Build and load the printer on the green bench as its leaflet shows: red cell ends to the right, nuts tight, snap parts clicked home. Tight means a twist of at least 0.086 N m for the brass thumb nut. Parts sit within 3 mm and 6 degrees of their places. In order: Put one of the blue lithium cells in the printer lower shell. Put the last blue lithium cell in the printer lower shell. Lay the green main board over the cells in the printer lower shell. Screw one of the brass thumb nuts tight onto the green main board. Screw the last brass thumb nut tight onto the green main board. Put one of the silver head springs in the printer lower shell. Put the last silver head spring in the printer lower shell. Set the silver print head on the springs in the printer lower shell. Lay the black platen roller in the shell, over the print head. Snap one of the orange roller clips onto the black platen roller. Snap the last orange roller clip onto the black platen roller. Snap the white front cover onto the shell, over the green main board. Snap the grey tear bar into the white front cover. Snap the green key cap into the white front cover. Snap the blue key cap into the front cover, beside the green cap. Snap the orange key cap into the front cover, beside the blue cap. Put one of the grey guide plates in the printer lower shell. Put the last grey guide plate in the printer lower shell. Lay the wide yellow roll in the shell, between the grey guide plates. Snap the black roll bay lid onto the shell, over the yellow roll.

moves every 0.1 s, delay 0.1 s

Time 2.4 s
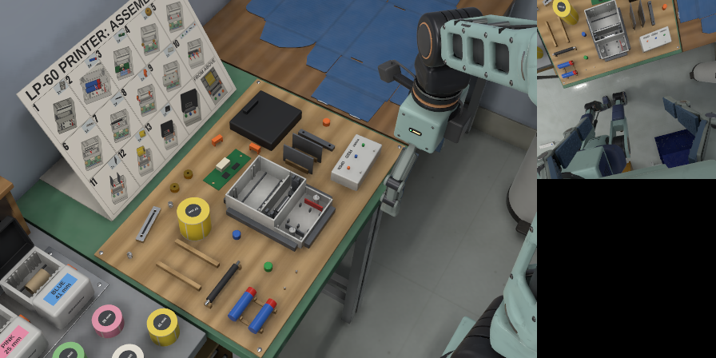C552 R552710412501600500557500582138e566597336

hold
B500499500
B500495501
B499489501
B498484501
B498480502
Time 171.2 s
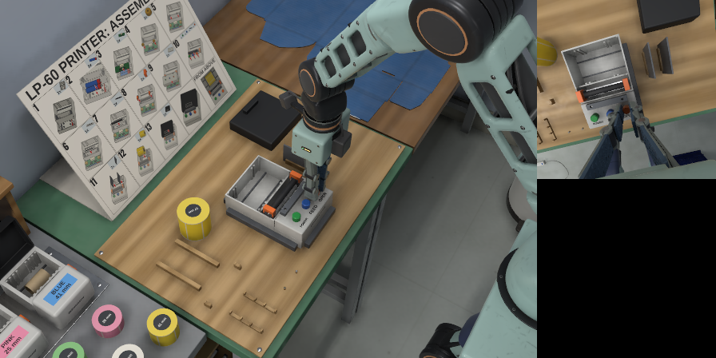C552 R518756443500600500554500584015e548617396

hold
R500500500
R500501500500500500510
R500500500500500500507
hold
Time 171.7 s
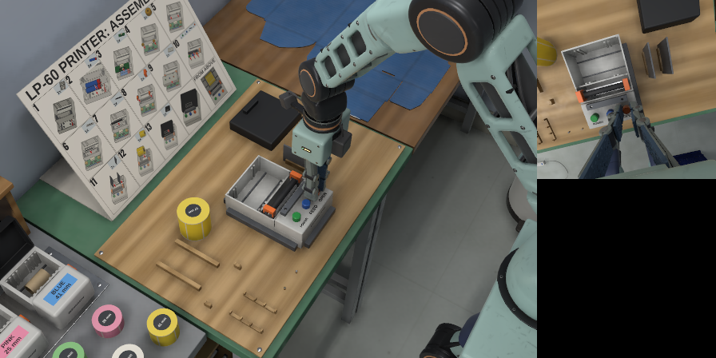C552 R518756443500600501554500584021e548617396

hold
hold
hold
R500493500
R500484501
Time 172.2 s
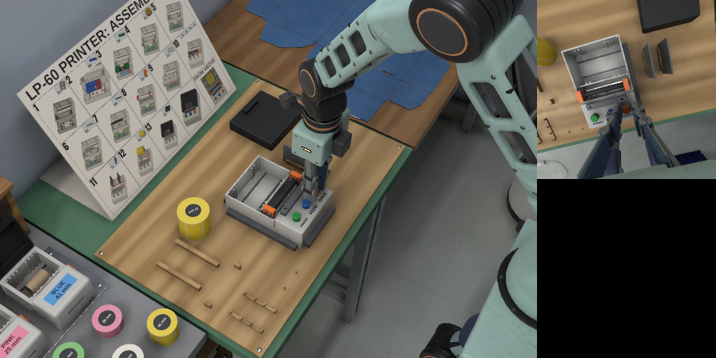C552 R519756443500600500554500584022e548617396

R498476507
R496474515
R493482530
R490494543500501500496
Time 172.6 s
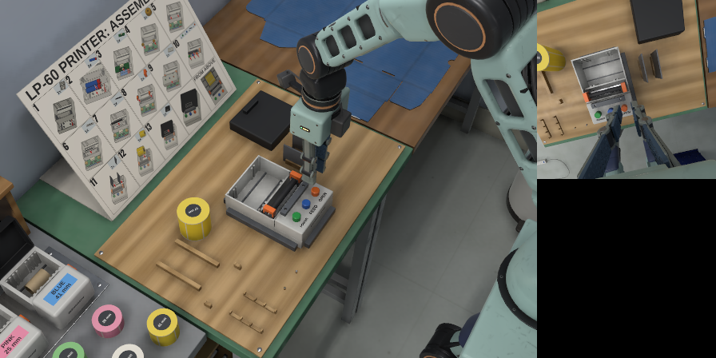C552 R517746448500600501554499584022e552614394

R488506546
R489513542
R493518528
R497519514
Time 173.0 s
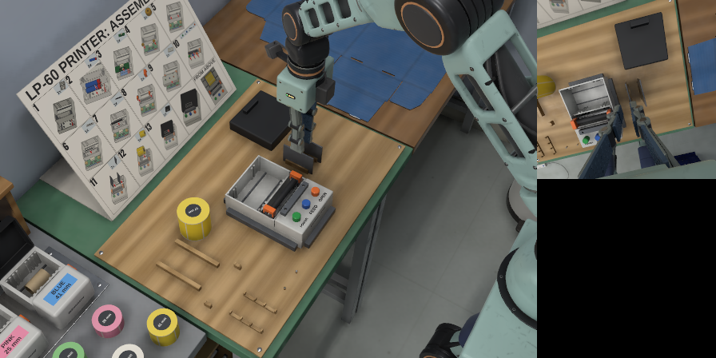C552 R512749467501600500555500584018e546622405

R499512504
hold
hold
hold
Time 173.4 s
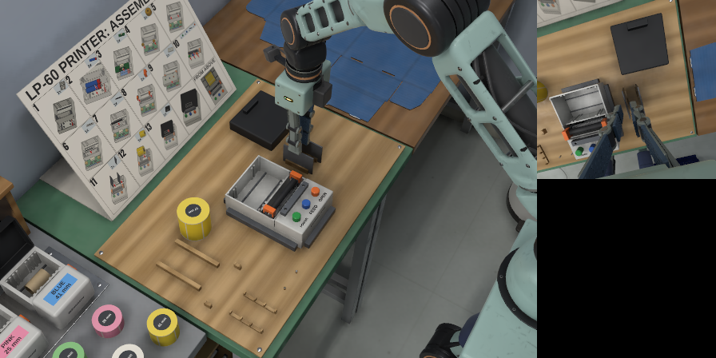C552 R512753469500600501555499584018e544626409

R500509500
R500518500
R500518500
R499511500
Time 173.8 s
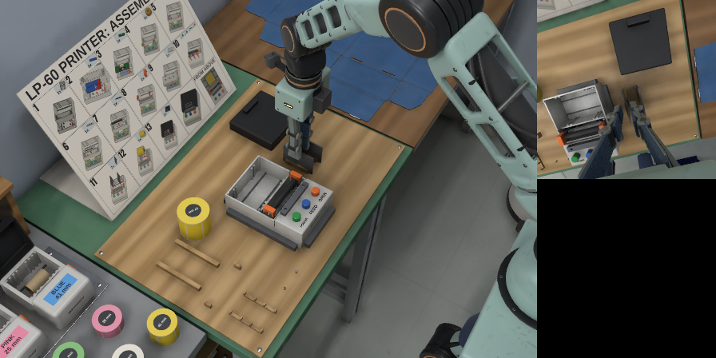C552 R512758469500600501555499584018e543628410

R500507500
R500505500
hold
hold
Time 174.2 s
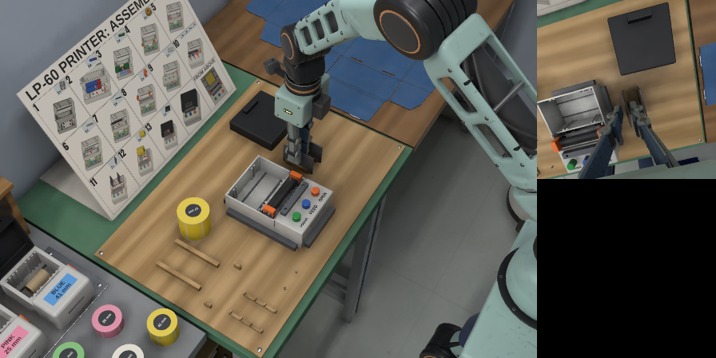C552 R512761469500600501555499584018e542630411

R500500500500500500482
hold
hold
hold
hold
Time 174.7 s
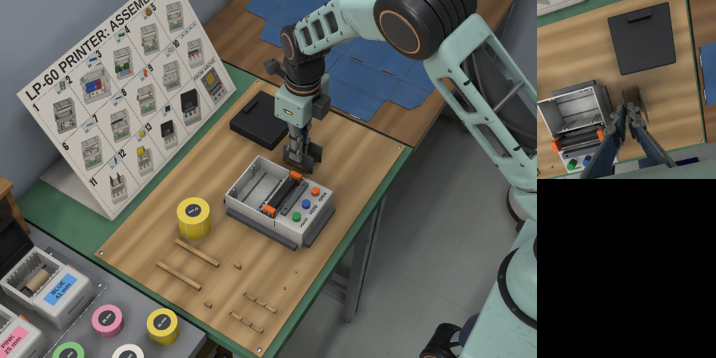C552 R512761469500600501555499584003e542630411

hold
hold
hold
R500491500
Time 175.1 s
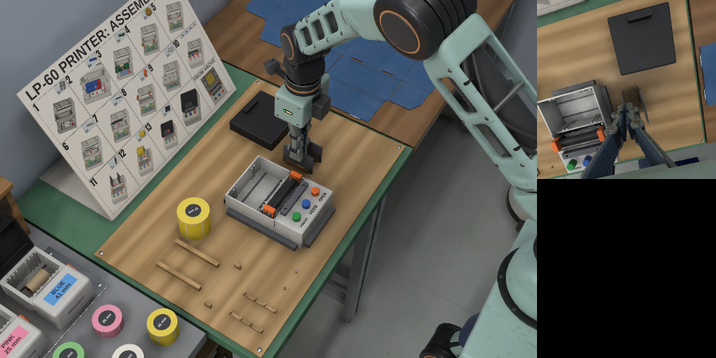C552 R512761469500600501555499584002e542630412

R499479499
R495467494
R488461487
R475468475
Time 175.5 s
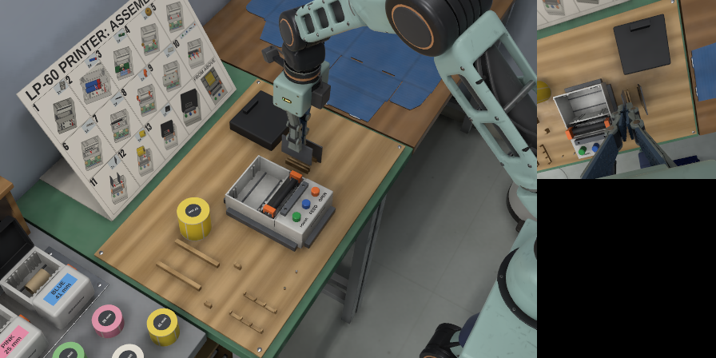C552 R510750467500600501555499584002e544626408

R464480465e490493471
R459492459
R460501459
R469509469500499500500
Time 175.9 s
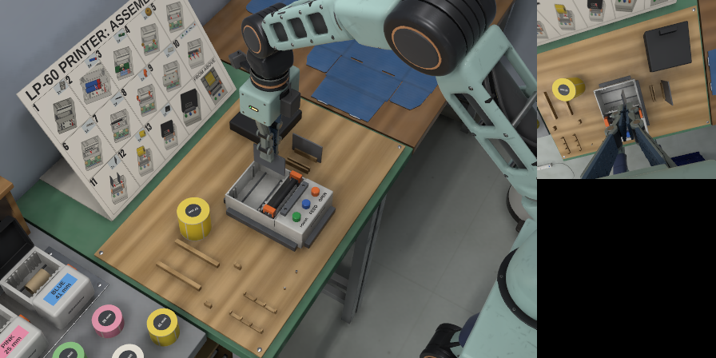C552 R495742451500600501555499584002e542621396

R481514481
R492510492
R498503498
hold
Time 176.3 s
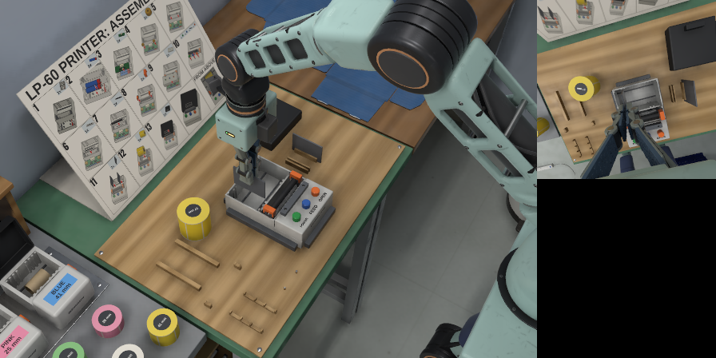C552 R488747443501600501554499584002e537624392

hold
R500504500
R501508500
R500509500
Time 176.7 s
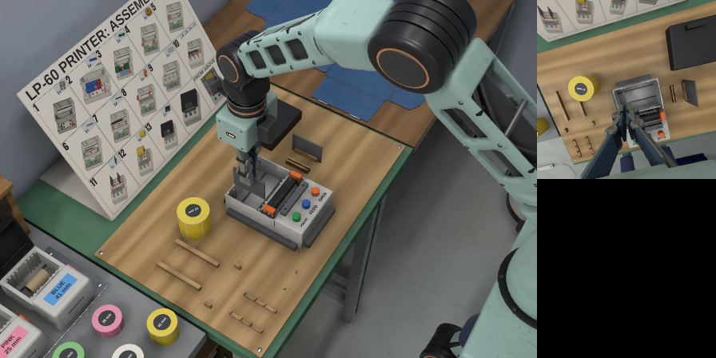C552 R488748443500600501554499584002e537624392

R500507500
R500506500
R500507500
R500511500
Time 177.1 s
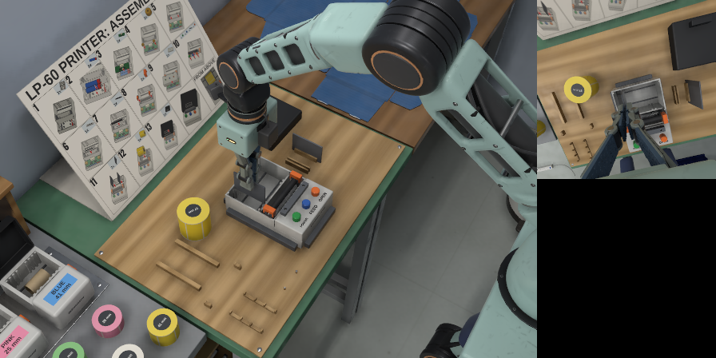C552 R488751443500600501554499584002e536626393

R500515500
R500515501
R500513501
R500509500
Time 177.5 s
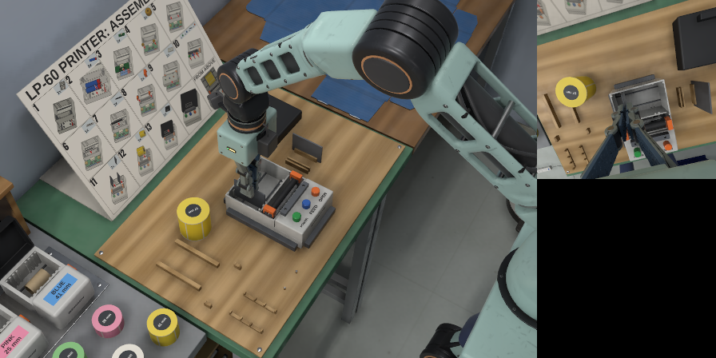C552 R488757444501600501554499584002e534629394

R500505500
hold
hold
R500501500500500500510
R500501500500500500505
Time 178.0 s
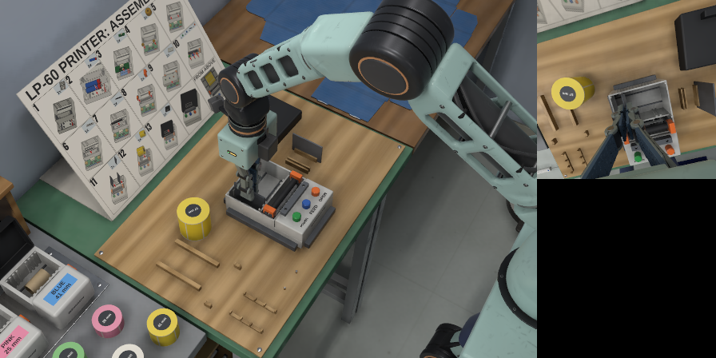C552 R488759444500600501554499584002e533630395

hold
hold
hold
hold
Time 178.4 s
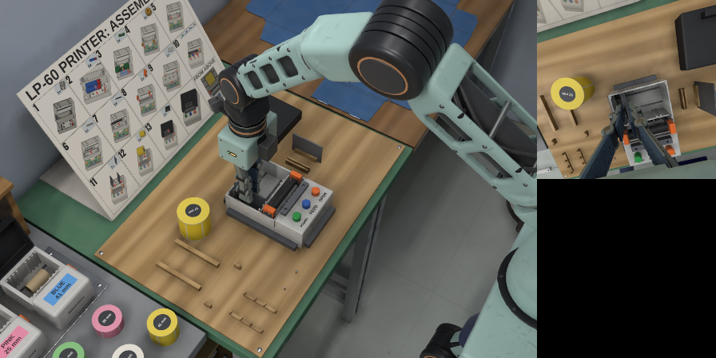C552 R488759444500600501554499584011e533630395

R500490500
R500480500
R504468503
R510463510
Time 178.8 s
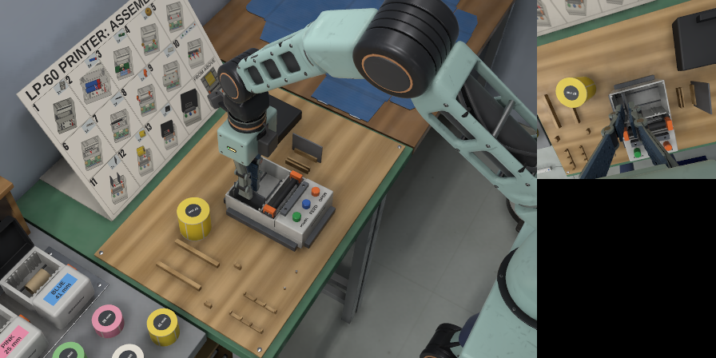C552 R488755444500600501554499584011e534628394

R522473524
R533487537499500500505
R539497543e512500522
R540502544500500499507
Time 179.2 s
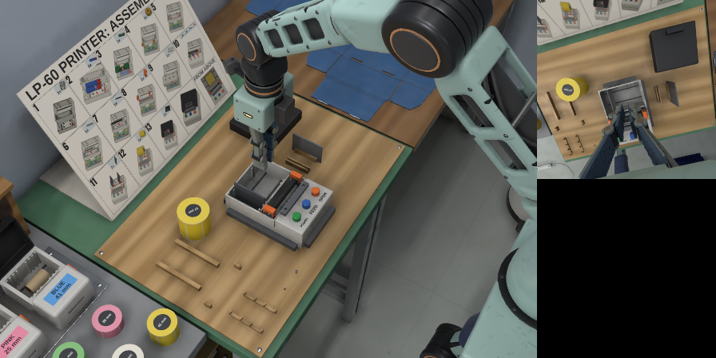C552 R497743454500600501554499584011e542622397

R537509541
R536516540
R525521527
R513522514
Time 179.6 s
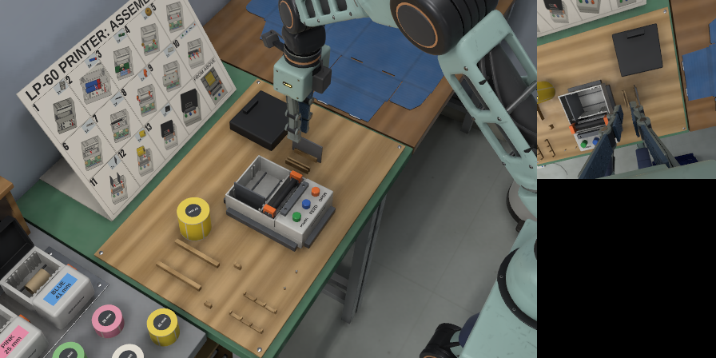C552 R513747472501600500554499584018e545625409

R503513504
R501504501
hold
hold
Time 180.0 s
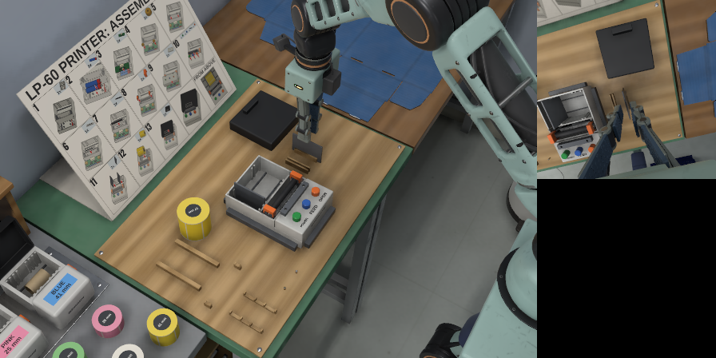C552 R517753476501600500554499584018e545628413

R498498500
R498497501
R497499502
R497502502500501500500
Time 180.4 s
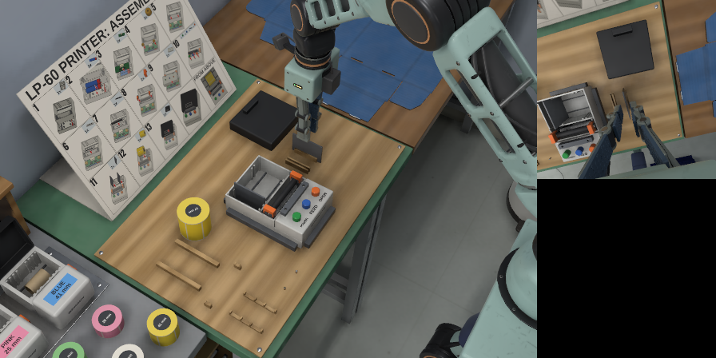C552 R516752476501600501554499584018e545628413

R498503501
hold
hold
hold
R499498500
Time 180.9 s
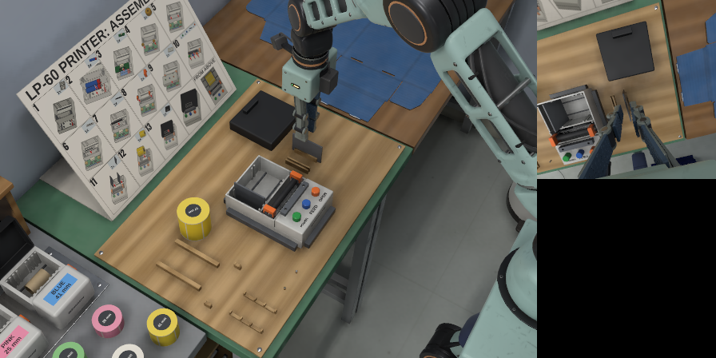C552 R515753477501600501555499584018e544629413

R499497501
R498499502
R498502502
R498503501
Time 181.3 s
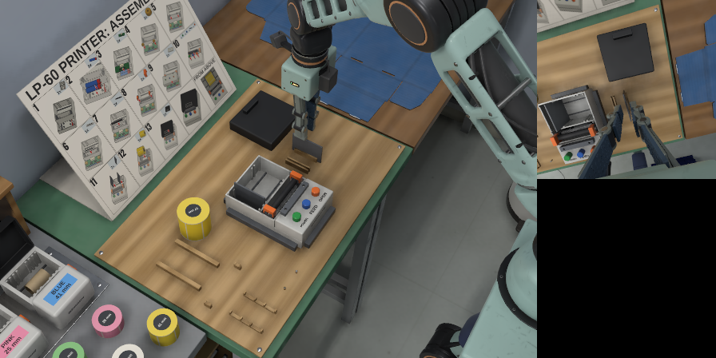C552 R515752477501600501555499584018e544629413

hold
hold
hold
R500509500
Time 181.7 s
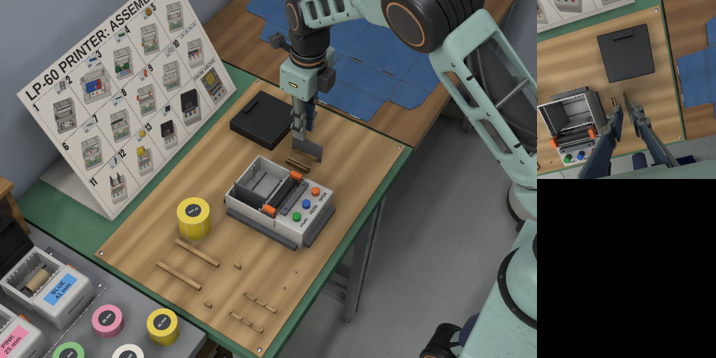C552 R514753477501600501555499584018e544629414

R500517500
R500517500
R500512500
R500507500
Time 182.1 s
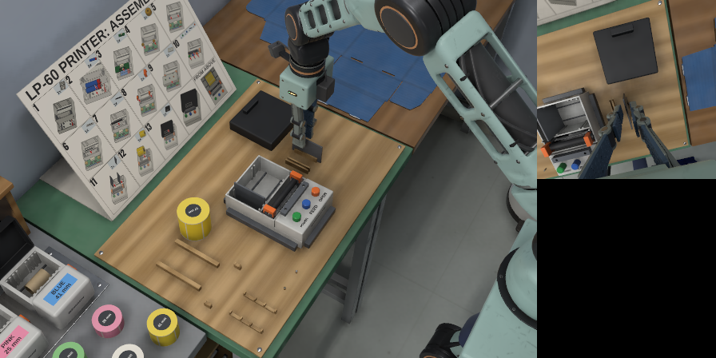C552 R514759477501600501555499584018e543632415

R500505500
R500503500
hold
hold
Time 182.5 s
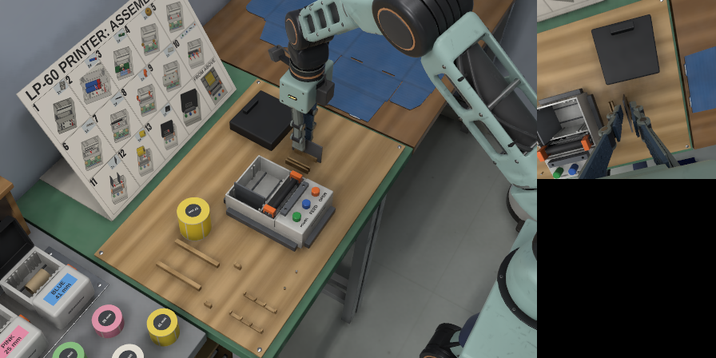C552 R514761477501600501555499584018e542633416

R500500500500499500482
hold
hold
hold
hold
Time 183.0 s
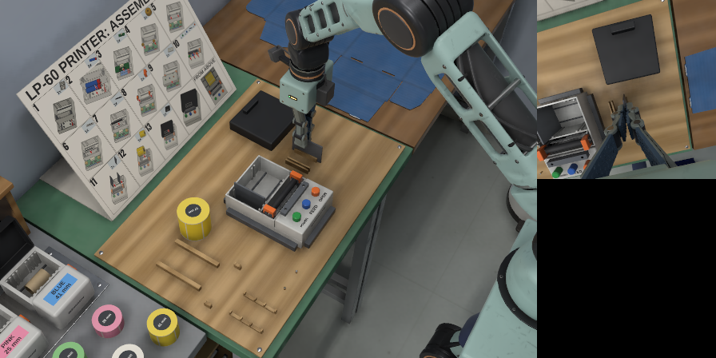C552 R514761477501600501554499584002e542633416

hold
hold
hold
R500492500
R500483499
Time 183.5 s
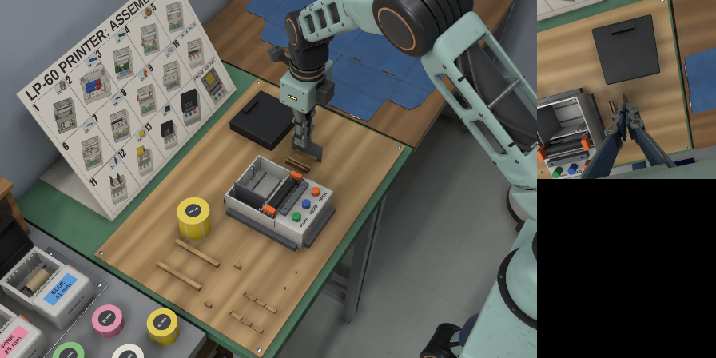C552 R514761477501600501554499584002e542633416

R497472496
R492466491
R483470481
R475479471
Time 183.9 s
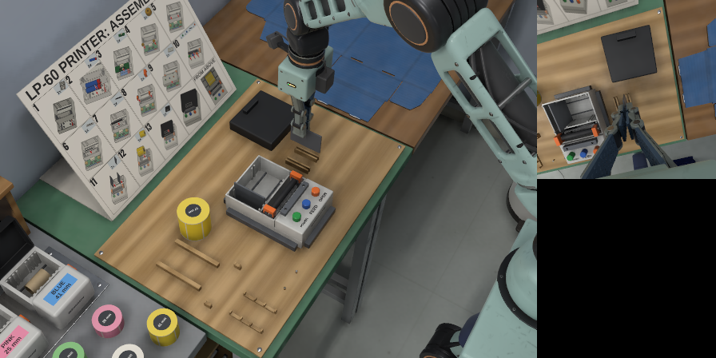C552 R513750475501600501554499584002e545627412

R469490465
R468498464e488498477
R477506473e488502485
R485509483e492504493
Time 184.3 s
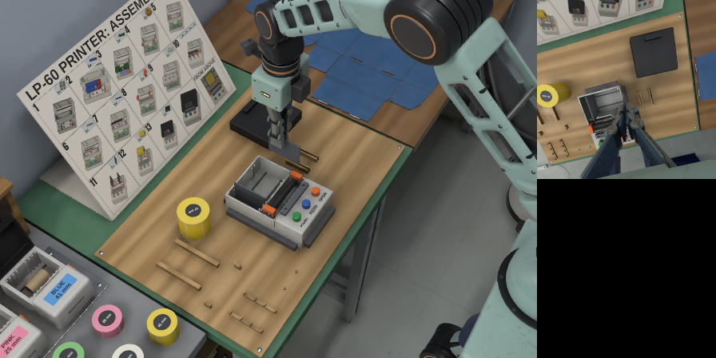C552 R500744461501600501554498584002e542624401

R493507493e496503498
R498502498
R500499500499500501500
hold
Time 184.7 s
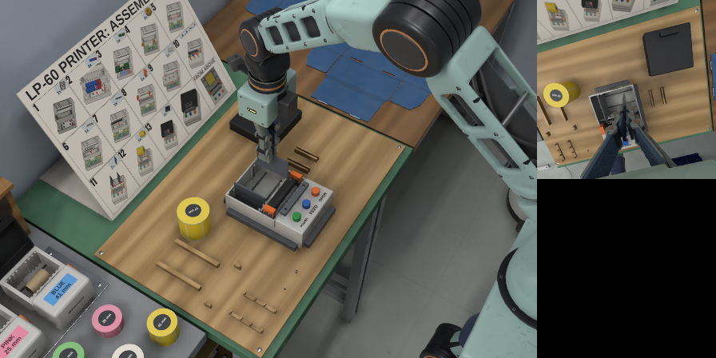C552 R496747456501600501554499584002e539625399

hold
R500504500
R500508500501500500500
R500509500
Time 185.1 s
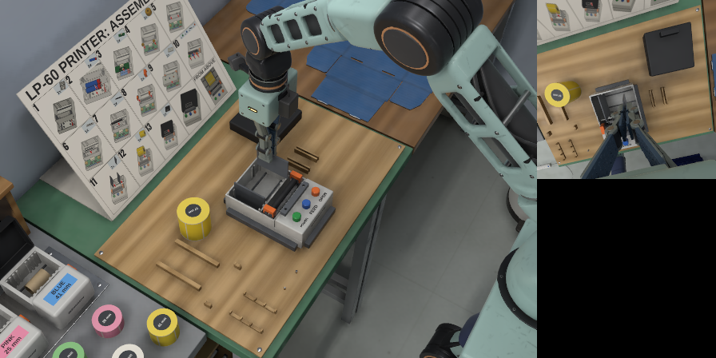C552 R497747456500600500554500584002e540625400

R500507500
R500506500
R500507500
R500511500
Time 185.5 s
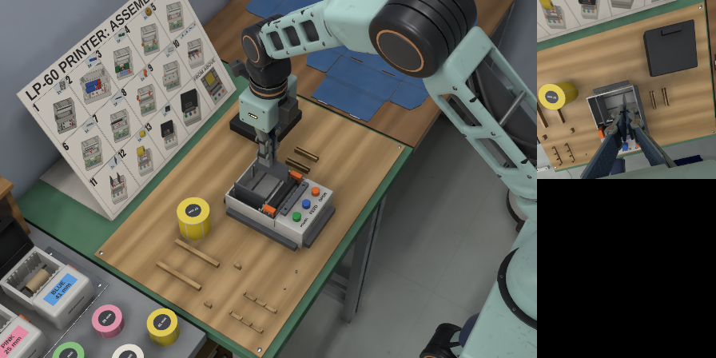C552 R497750457500600501554499584002e539626400

R500516500
R500521500
R503523498
R505519497
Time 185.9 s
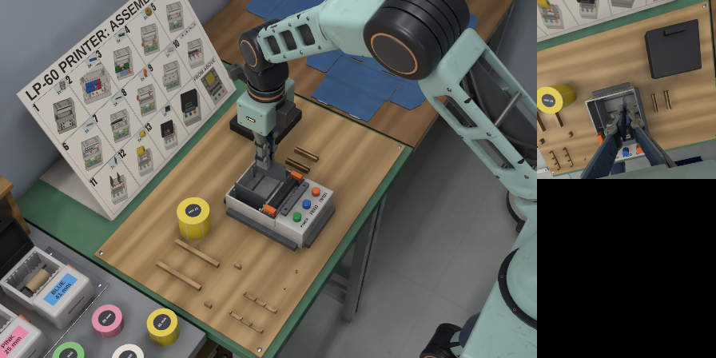C552 R495754457500600501554499584003e537629402

R507515495
R507511495
hold
hold
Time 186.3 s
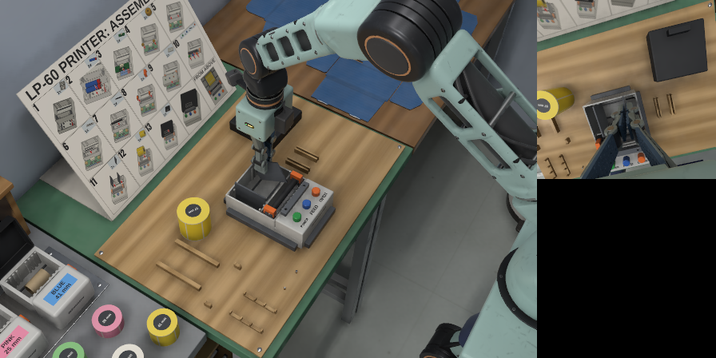C552 R494757458499600502554499584002e536630403

hold
R508500495
R508493495
R505487496
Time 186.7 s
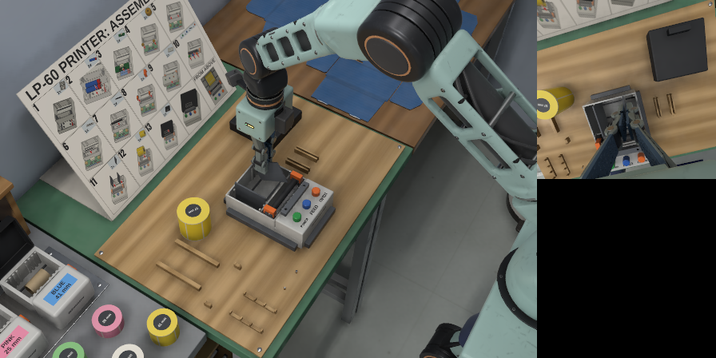C552 R495757458499600502554499584002e536630402

R502484499
R501487500
R500491500
R500494500
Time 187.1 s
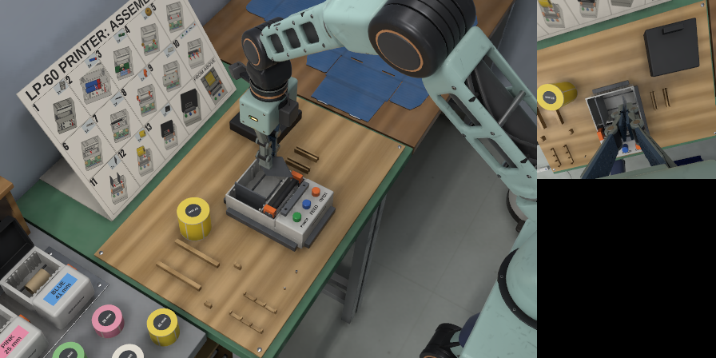C552 R497751457500600501554499584002e539627401

R500494500
R500493500
R500492500
hold
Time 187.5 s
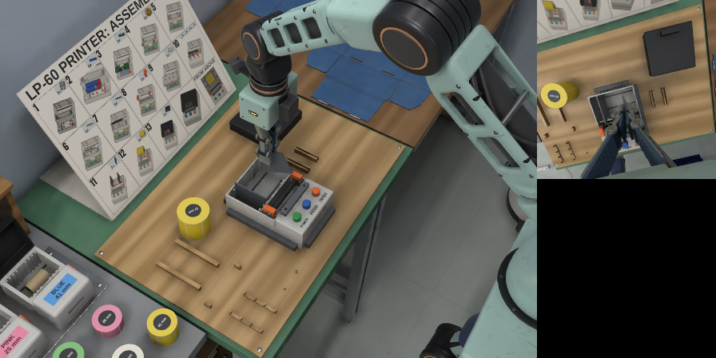C552 R497748456500600501554499584002e540625400

R499498500
hold
R500500500
hold
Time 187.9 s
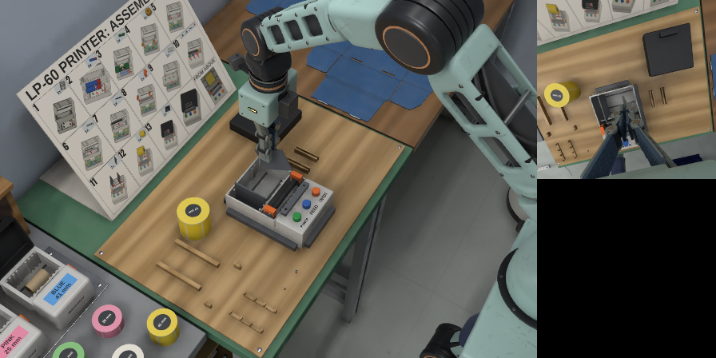C552 R496747457500600501554499584002e540625400

R500501500502500504500
R500501500505500508500
R500501500508501511500
R499501500509500513500
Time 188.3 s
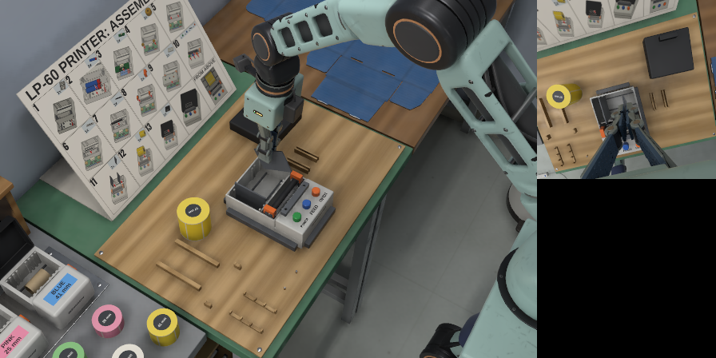C552 R496747457492599506554499584002e543622399

R499501500509500514500
R500501501509500514500
R501502500508500513500
R501502500508500512500
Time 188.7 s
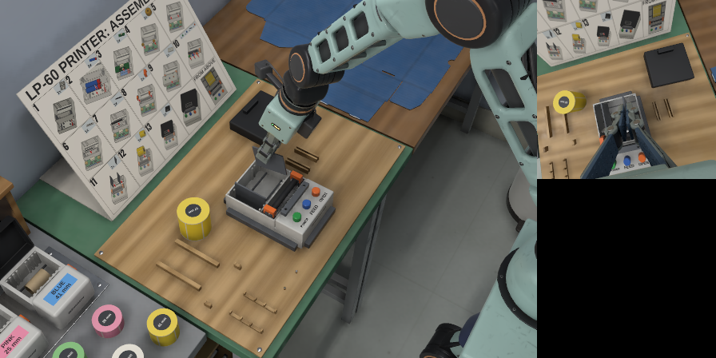C552 R496748457471594519554500584002e552615400

R501502501507500511500
R501500501506500509500
R499499501503500505500
hold
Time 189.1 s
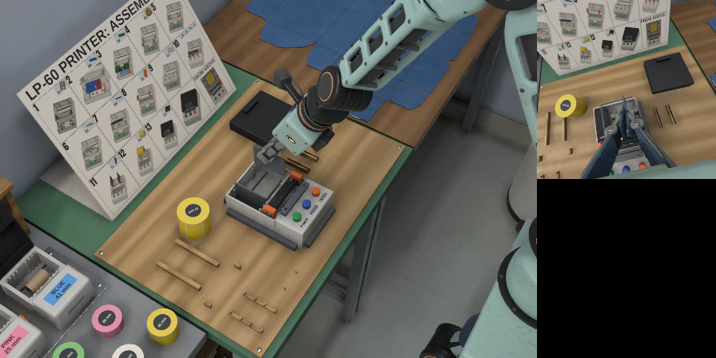C552 R497749457458586528555499584002e566614412

R499500499
hold
hold
R500503500
R500505500
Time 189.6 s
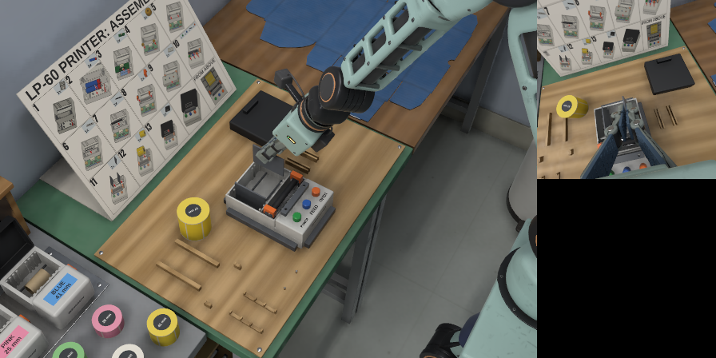C552 R496749457458586528555500584002e568614414

R499506500
R499506499
R500506499
R500505500
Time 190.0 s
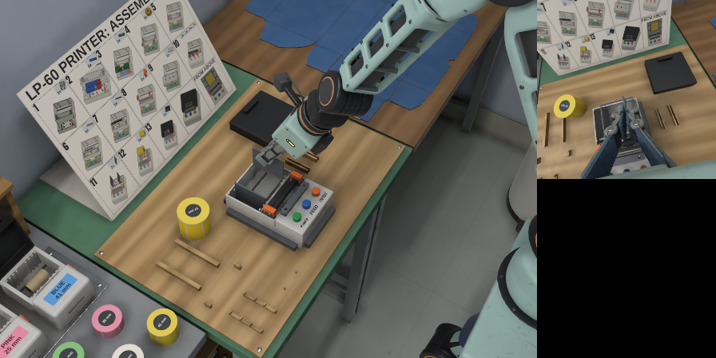C552 R496751456458586528555500584002e567616416

R500505500
R500506500
R500506501
R500506500
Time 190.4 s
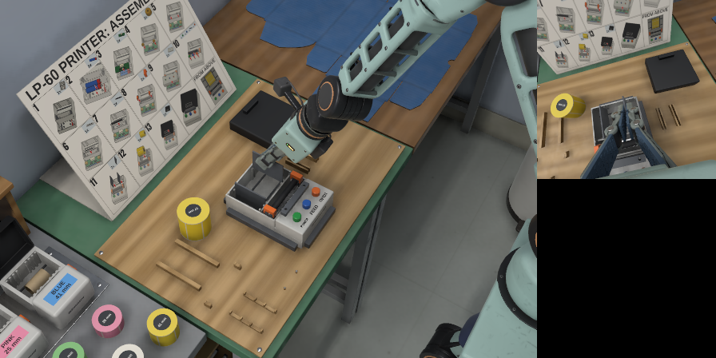C552 R496753457458586528555500584002e567617418

R500506500
R500506500
R500505500
R500505500e504505510
